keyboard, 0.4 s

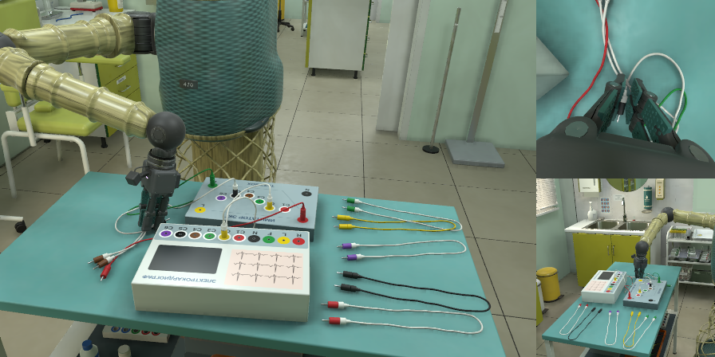R -270 640 946, -21 97 -13, -54 0 84, 12. Camera 664, 1 48 88, 100 -2 0

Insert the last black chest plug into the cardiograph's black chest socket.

> d4 r32 s5 k2 q2 j3 x6
